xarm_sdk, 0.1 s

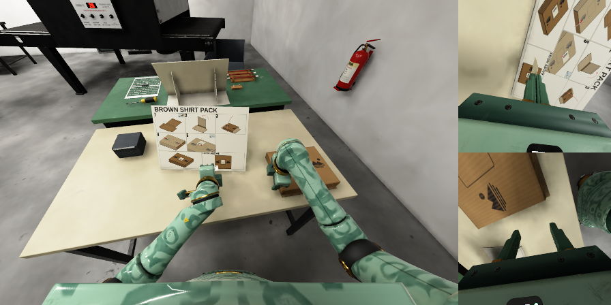R 449 -181 890, 20 -1 -98, -98 3 -20, 60. L 469 75 920, 82 7 -57, 57 8 82, 0. Base. Head 0 49. Camera 127 0 1424, 66 0 -75, 0 -100 0
right.set_servo_cartesian([449.4, -180.7, 889.7, -168.7, -0.1, -92.0])
right.set_gripper_position(464)
left.set_servo_cartesian([468.9, 74.7, 919.7, 124.8, 1.5, 95.9])
left.set_gripper_position(2)
base.move(0.0, 0.0, 0.0)
head.move(-0.1, 48.8)

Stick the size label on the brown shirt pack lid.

right.set_servo_cartesian([449.4, -180.6, 889.5, -168.8, -0.1, -92.0])
left.set_servo_cartesian([468.1, 22.1, 918.2, 126.4, 1.4, 95.7])
left.set_gripper_position(0)
base.move(0.0, 0.1, 0.0)
